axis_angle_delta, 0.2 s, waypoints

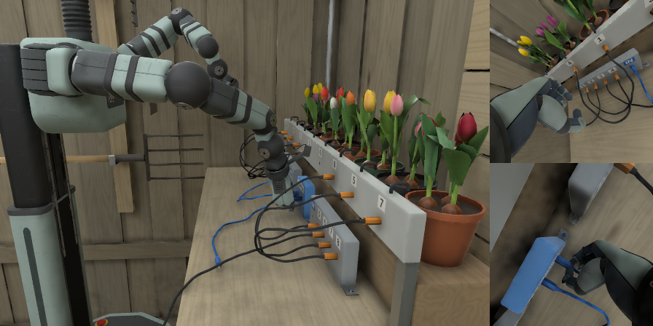R 613 -65 846, 38 75 -55, -5 -57 -82, 0, tips 12 33 90, 15 47 92, 6 37 54, -8 35 48. L 496 211 1036, 0 0 -100, -91 -42 0, 12, tips 14 -22 91, 14 -57 91, 5 -36 63, -8 -34 55. Base. Camera 429 -961 1198, 5 96 -26, 100 -6 -1

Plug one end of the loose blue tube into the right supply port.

right position: 0.9 -0.1 0.3; rotation: 0.11 -0.97 -0.22 1.3; gripper: 0.1; thumb: 0.2 -0.1 0.0; index: 0.0 0.0 -0.2; middle: 0.0 0.0 0.5; ring: 0.0 -0.1 0.4
left position: 0.2 0.0 -0.1; rotation: 0.13 0.99 0.05 0.1; gripper: 1.2; thumb: 0.0 0.0 0.0; index: 0.0 0.0 0.0; middle: 0.0 0.0 0.0; ring: 0.0 0.0 0.0
base: 0.0 0.0 0.0
